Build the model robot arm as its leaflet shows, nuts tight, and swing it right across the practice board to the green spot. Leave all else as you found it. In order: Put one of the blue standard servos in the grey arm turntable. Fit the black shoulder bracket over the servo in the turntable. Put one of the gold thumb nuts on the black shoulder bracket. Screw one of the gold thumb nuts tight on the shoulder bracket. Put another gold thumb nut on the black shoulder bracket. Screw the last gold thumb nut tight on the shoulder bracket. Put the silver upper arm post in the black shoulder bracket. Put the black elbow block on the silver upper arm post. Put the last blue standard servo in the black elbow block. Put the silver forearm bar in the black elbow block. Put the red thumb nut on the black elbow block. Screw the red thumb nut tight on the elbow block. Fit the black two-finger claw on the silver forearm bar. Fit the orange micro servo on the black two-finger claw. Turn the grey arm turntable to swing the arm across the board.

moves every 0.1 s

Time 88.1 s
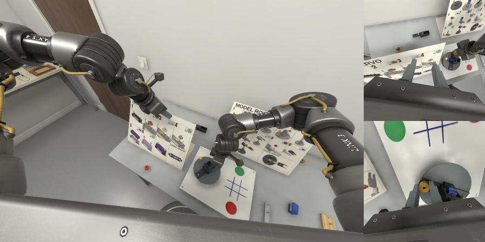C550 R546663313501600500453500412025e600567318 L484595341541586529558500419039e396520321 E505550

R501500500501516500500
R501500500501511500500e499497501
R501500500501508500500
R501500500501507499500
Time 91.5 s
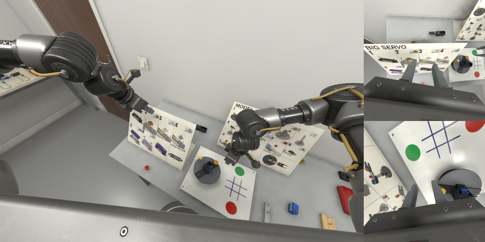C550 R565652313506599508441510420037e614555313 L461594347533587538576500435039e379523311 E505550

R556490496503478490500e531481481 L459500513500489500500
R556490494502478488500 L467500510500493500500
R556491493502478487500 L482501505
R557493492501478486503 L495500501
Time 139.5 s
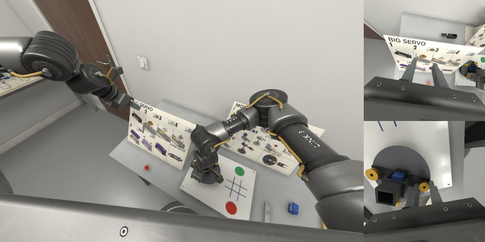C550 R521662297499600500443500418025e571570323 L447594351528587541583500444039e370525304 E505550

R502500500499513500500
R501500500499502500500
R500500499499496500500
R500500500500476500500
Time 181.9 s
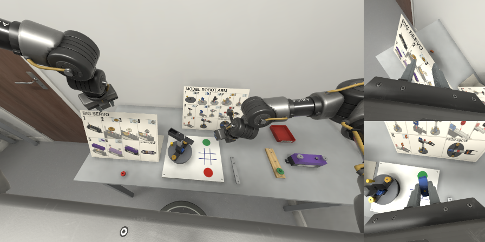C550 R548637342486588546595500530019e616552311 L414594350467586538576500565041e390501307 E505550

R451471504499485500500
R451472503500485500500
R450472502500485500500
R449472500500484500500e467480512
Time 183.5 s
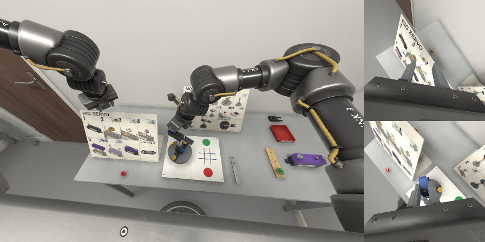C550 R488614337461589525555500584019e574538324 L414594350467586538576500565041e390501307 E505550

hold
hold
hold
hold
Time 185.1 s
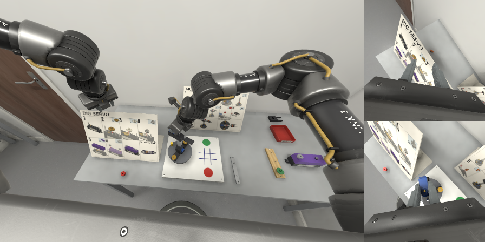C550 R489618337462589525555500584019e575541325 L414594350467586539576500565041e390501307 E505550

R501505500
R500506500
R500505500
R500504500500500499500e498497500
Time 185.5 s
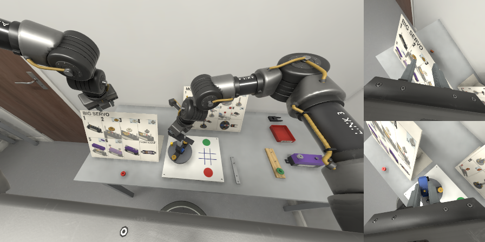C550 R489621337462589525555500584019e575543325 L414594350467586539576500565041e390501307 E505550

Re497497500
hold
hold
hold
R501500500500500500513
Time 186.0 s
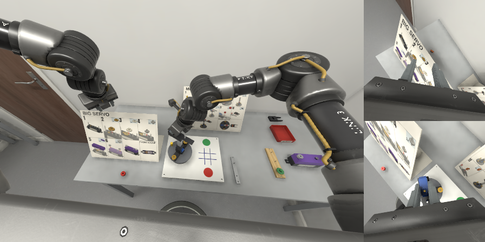C550 R489621337462589525555499584019e574542325 L414594350467586539576500565041e390501307 E505550

hold
R500500499
hold
hold
hold
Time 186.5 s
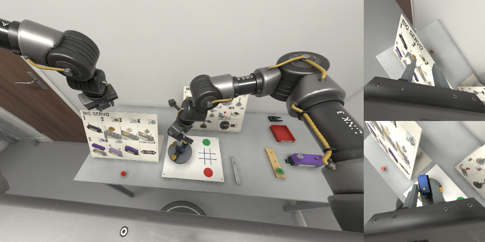C550 R489621337462589525555499584032e574542325 L414594350467586539576500565041e390501307 E505550

R502487501500501500500
R508475501501502501500
R526477503504507501503
R544490504505512501500
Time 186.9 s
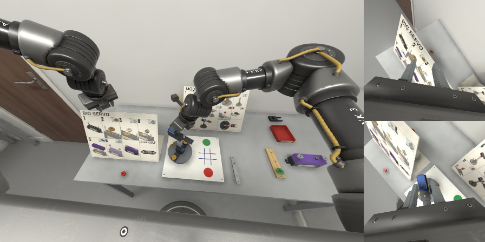C550 R494614337463588529559498581032e579537324 L414594350468586538576500565041e390501307 E505550

R554501503505516501500
R554509498504518501505e530500493
R549516492502519500500e521501495
R545521487499519499500e517504496
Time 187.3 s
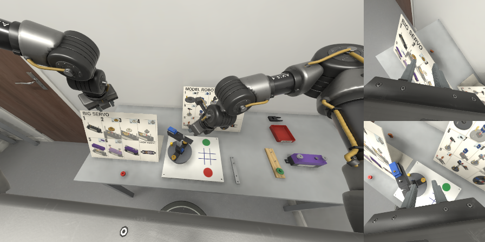C550 R515618337471585543577495563038e591537321 L414595350467586538576500565041e389501307 E505550

R542526483496518499500e512507497
R541529479494518498503e510509498
R540531476493517498500
R540533473491516498500
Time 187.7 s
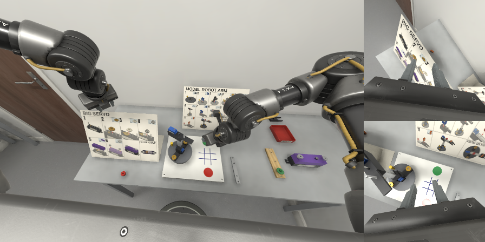C550 R533629329483589542591497542041e597542320 L414594350467586539576500565041e390501307 E505550

R539535471489515498500
R537534470489515498500
R537535469488514497500
R537534470487513497500
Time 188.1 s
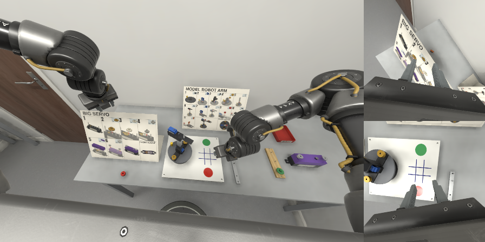C550 R549644316494595530598500521041e604552317 L414594350467586539576500565041e390501307 E505550

R538534471487512498500
R539534470487511499500e535522477
R538533472487510499500
R537532473487509500500
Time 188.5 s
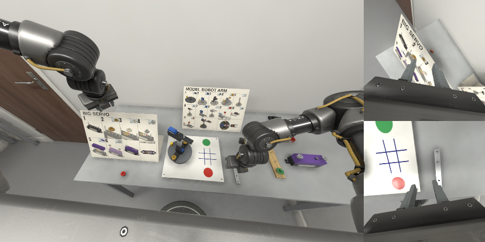C550 R566658304500599512600500505041e619562309 L414594350467586539576500565041e390501307 E505550

R530531479490507500500
R522528486493505500500
R512520493496502500500
R504513498
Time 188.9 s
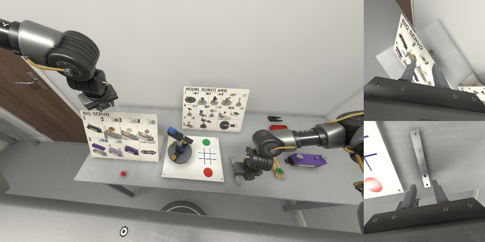C550 R575670298500600500600500497041e628569300 L414594350467586539576500565041e390501307 E505550

R500507500
R499504500
hold
hold
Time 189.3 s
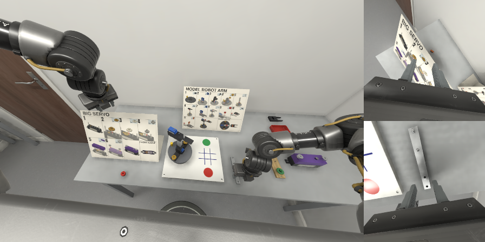C550 R576672298500600500600500497041e628571299 L414594350467586539576500565041e390501307 E505550

hold
R502503499
R503507497
R503510497500501501500
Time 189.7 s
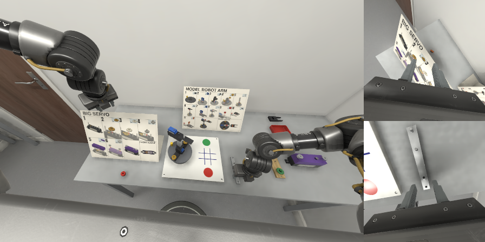C550 R576674297500600500600500497041e629572298 L414595350467586539576500565041e390501307 E505550

R501510499
R500510500
R499509501
R499507501
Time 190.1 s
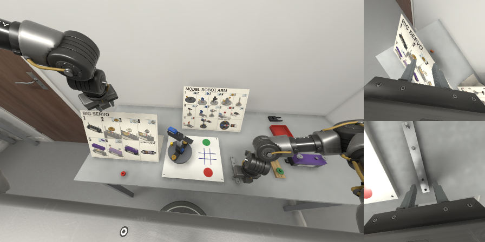C550 R576678297499600500600501496041e629575297 L414594350467586539576500565041e390501307 E505550

R500506500
R500505499
R500503499
R500501500
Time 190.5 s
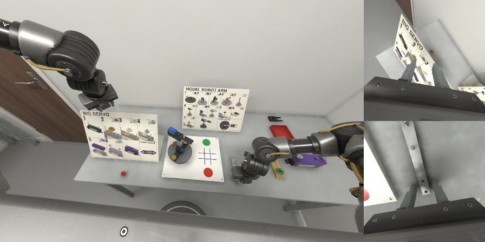C550 R576680297499600500600501496041e629577297 L414594350467586539576500565041e390501307 E505550

hold
R500500500
R500500500500500500460
hold
hold
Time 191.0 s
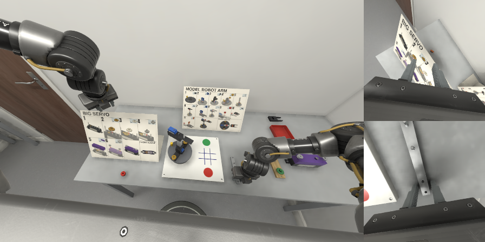C550 R577680297499600500600501496025e629577296 L414594350467586539576500565041e390501307 E505550

hold
hold
hold
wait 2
R499486500
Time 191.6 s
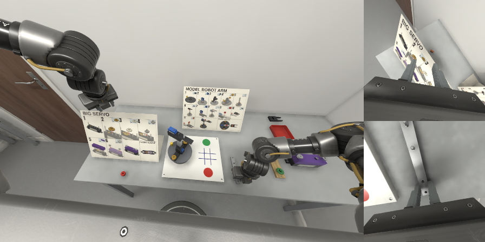C550 R576680297499600500600501496019e629577296 L414594350467586539576500565041e390501307 E505550

R497472502501502500500e500480507
R490463511505510499500e493475515
R481461519509518500500e483476521
R473460525510524501500e476476527
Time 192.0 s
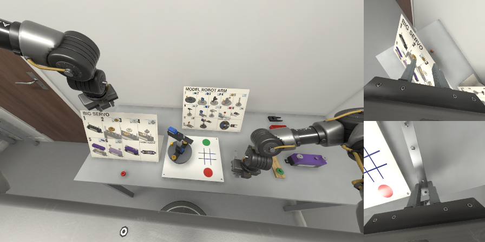C550 R572666301500600507599502483019e626568302 L414594350467586539576500565041e390501308 E505550

R471461525510526503500e470474528
R471462524509526504500e468472527
R471462523508526506500e468468523
R471463521506526507500
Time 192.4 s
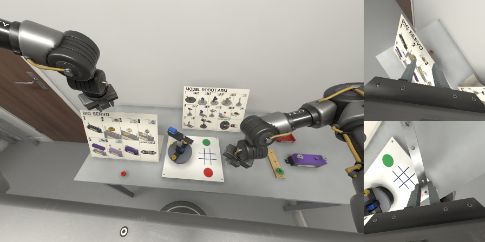C550 R560650311499598520585512449019e614556312 L414595350467586538576500565041e390501307 E505550

R469462520505527508500e465457518
R468463518503527508500e464453515
R468464518502527508500e468457510
R467464517500527509500e471462505
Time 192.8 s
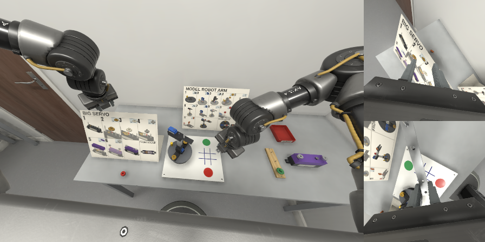C550 R547634319497596526557524421019e599538318 L414594350467586538576500565041e390501307 E505550

R467466515498527509500
R466468514497527508500
R466471512496526507500
R464472511495526507500
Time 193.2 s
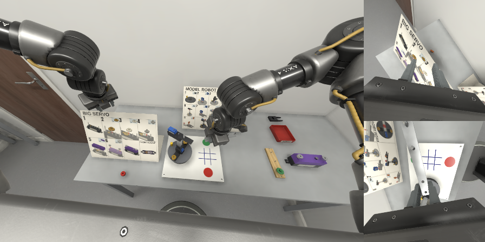C550 R531619326495597523514524404019e588525319 L414594350467586539576500565041e390501307 E505550

R463474510493527506500
R463478508492526504500
R462480506491526502500
R462485505490526500500e459491501
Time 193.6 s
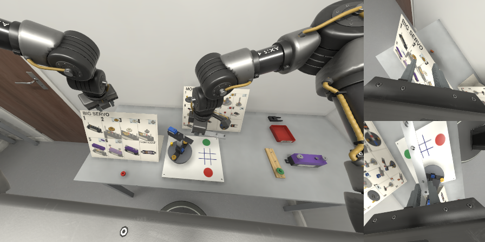C550 R515610329498599512475511404019e575520320 L414594350467586539576500565041e390501307 E505550

R461490504489525499500e454486497
R462497503490524497500e450493497
R466504502491521496500
R480511501495512497500
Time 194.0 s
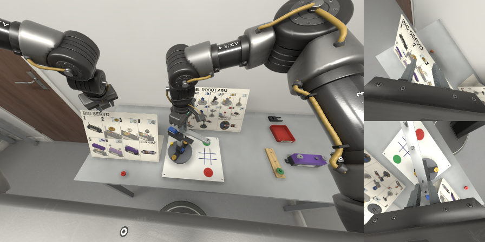C550 R500610330504600497445500416019e556518319 L414595350467586539576500565041e390501307 E505550

R493514500498504499500
R501511500
R502505500
R501503499
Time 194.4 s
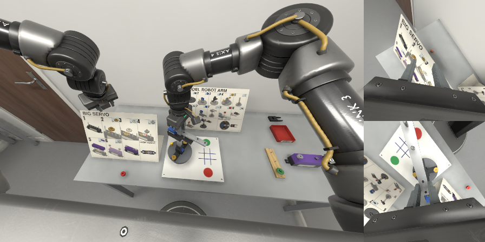C550 R499614330504600497444500417019e552522320 L414594350467586538576500565041e390501307 E505550

R500502499
hold
R500500500
hold
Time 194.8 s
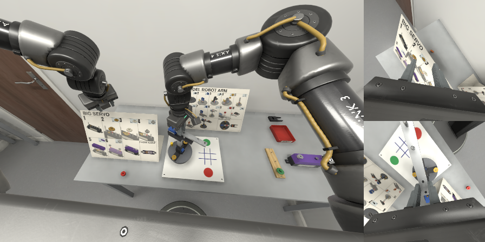C550 R499615330504600497444500417019e553522320 L414595350467586538576500565041e390501307 E505550

R501500500
hold
R500501500500501500500
R500502500
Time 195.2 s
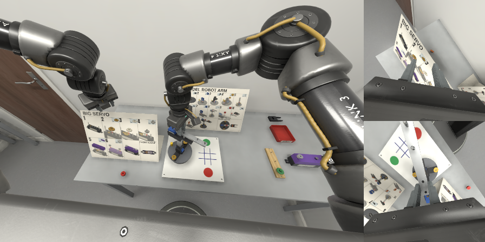C550 R499615330504600497444500417019e552523320 L414594350467586539576500565041e390501307 E505550

R501503500501501500500
R501503500
R501503500
R501503499
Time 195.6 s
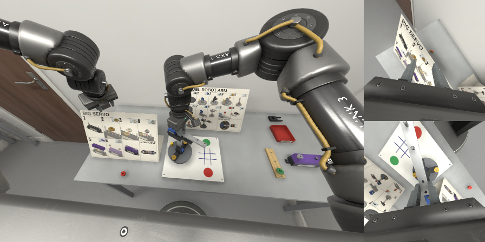C550 R499616330504600498443501418019e553524321 L414594350467586539576500565041e390501307 E505550

R500504499
R500504499
R500504500
R501505500
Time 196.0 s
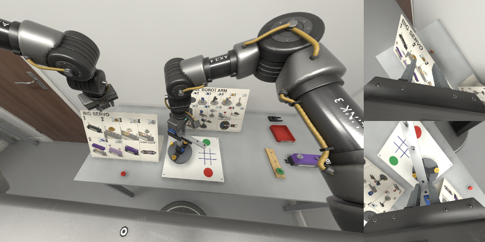C550 R500618330504600498443501418019e553525321 L414594350467586539576500565041e390501307 E505550

R501505500
R501505499
R500505500
R500505500
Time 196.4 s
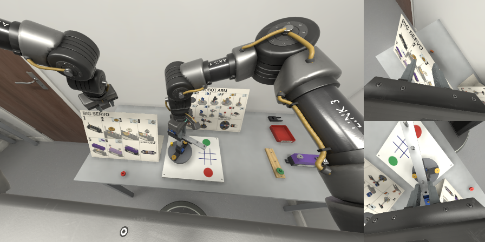C550 R500620330504600498443501418019e552527321 L414594350467586539576500565041e390501307 E505550

R500504499
R500504499
hold
hold
hold
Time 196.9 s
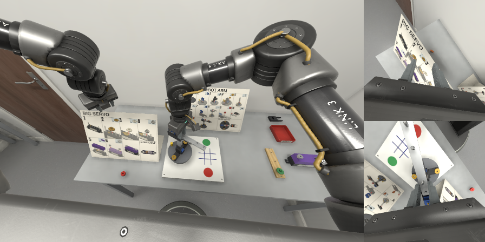C550 R500622330504600498443501418019e552528322 L414594350467586539576500565041e390501307 E505550

R501500500500500500513
hold
hold
hold
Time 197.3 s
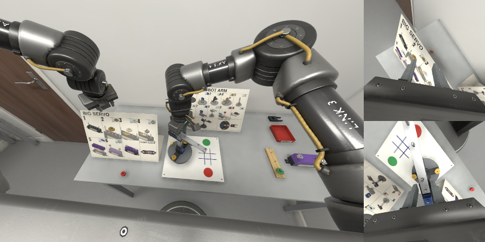C550 R500622330504600498443501418032e552528322 L414594350467586539576500565041e390501307 E505550

hold
hold
R501486500 L500516493500505499500
R504472501500498500500 L500534486500510498503
R515470505502491499500e513472493 L499547483499513496500
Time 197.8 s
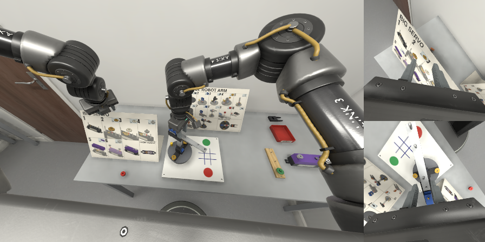C550 R500618330504600498443501418032e554524321 L414599348470587540579500561041e387506308 E505550

R526477508503485498500 L499551483498514496504
R533481511503482497500 L500552481495514496500
R535483512504481496500 L502552477493515497500e469553497
R535484512504482495500 L502549473491515497500e467558491
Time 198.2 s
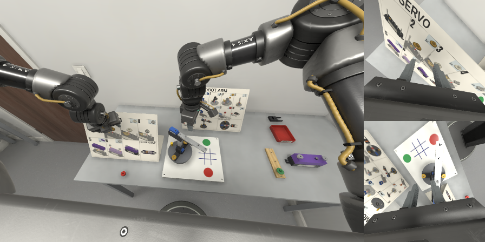C550 R513608334507600505466507406032e563514318 L415623339484591539591498541045e376525309 E505550

R534485511503483493500 L501548468489514497500e473553489
R533485510503483492500 L501546464487513497500e478548488
R532486510503482492500 L502544462487512498500
R532487511503483491500 L503542461487511498500e488537491
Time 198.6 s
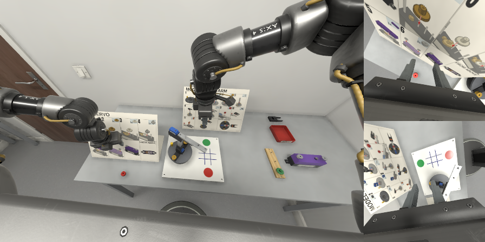C550 R526603338514598511489513401032e570507315 L415641327493596527597500525045e367546305 E505550

R533487512503483491500 L505541460486510498500e492536492
R533486511503484491500 L505540459486509498500
R532486511503484490500 L504539460488508498500
R530488510502483490500 L503536467490506498500
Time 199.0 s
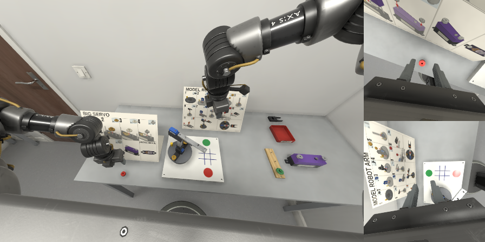C550 R541597344524595521519517403032e574501311 L417661308498600506600501510045e365560303 E505550

R529488511501483490500 L503529477493504498500
R530488511501483490500e510488490 L502521488
R530488511501484491500e511489489 L501512497499501500500
R529488510500483491500 L501507500
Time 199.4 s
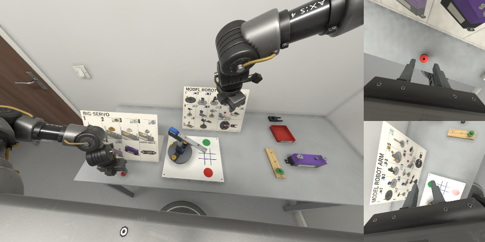C550 R551592348530591529541515410032e579496307 L418670302500600500600500506045e366567303 E505550

R528489510500483491500 L500504500
R527490510499483492500
R527490511499482493500 L500500500
R528490511498482494500
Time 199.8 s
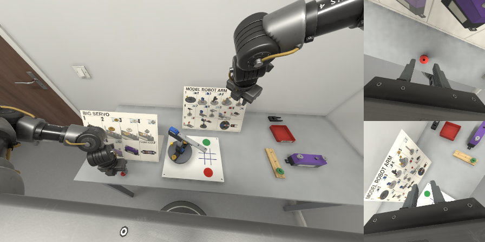C550 R565586353532587537567507426032e587494303 L418671302500600500600500505045e366567303 E505550

R529490511498482495500
R530490510498485496500e528497486
R527491509498489498500e524497487
R516494505499495499500e515499492
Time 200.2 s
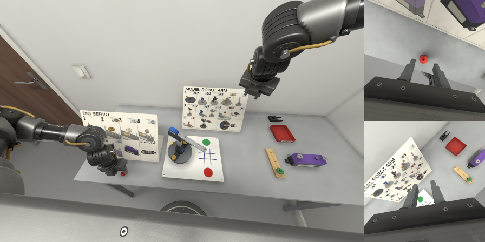C550 R575583357529586541581500441032e599493298 L418671302500600500600500505045e366567303 E505550

R505497502
hold
hold
hold
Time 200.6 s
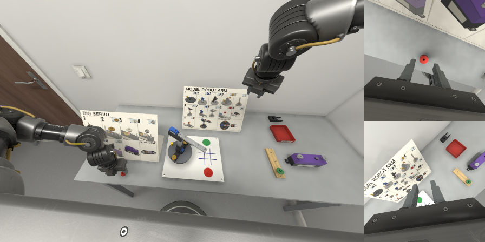C550 R578582358529587541582500443032e600493297 L418671302500600500600500505045e366567303 E505550

hold
L499504500
L497508501
R499500500 L497510501
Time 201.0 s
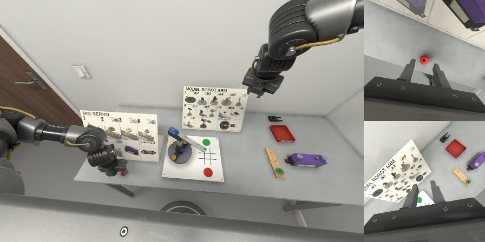C550 R578582358529587541582500443032e600493297 L417672302500600500600500506045e366568302 E505550

L499510501
L500510500
L501509500
L501508500
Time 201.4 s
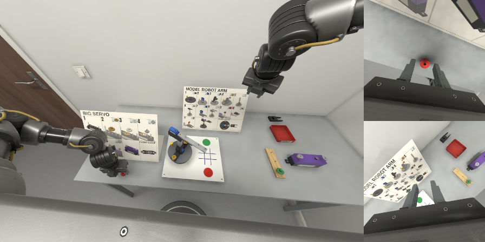C550 R578582358529587541582500443032e600493297 L417677302500600500600500506045e367571302 E505550

L500507500
L500504500
hold
L500500500
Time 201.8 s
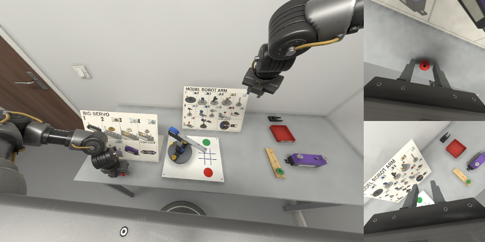C550 R578582358529587541582500443032e600493297 L417679302500600500600500505045e367572302 E505550

L500500500501500500460
L500500500500500500460
L500500499500500500460
L500500500500500500462
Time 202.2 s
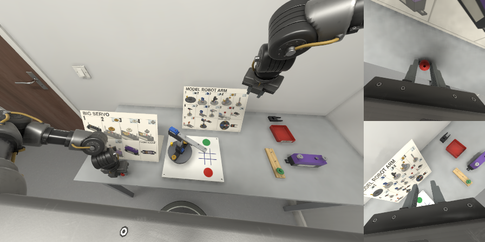C550 R578582358529587541582500443032e600493297 L417679302500600500600500505024e367572302 E505550

hold
hold
hold
hold
L501487501e498490502
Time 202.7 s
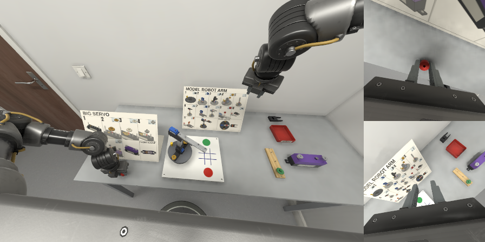C550 R578582358529587541582500443032e600493297 L417679302500600500600500505024e367572302 E505550

L504474503501498500500e500483505
L517470512504490500500e511484516
L531471521506482500500e526488529
L538470525507478499500e535486535
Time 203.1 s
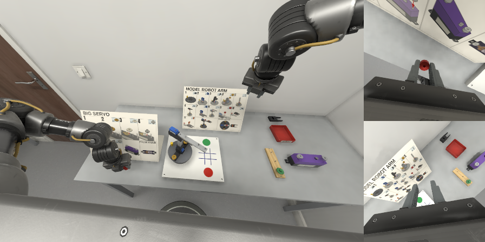C550 R578582358529586541582500443032e600493298 L426666309500600507597499523024e371566308 E505550

L539468525507477498500e538481535
L538466523507476496500e538477531
L537464521506475495500e538473528
L536463519505474494500e537471524
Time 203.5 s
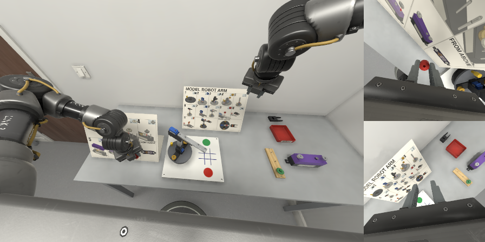C550 R578582358529587541582500443032e600493297 L442651318502599516583489555024e386557321 E505550

L536461518504474493500e535467519
L537460515503474492500e535464516
L536461513502474492500e533463512
L535461511501473492500e532463508
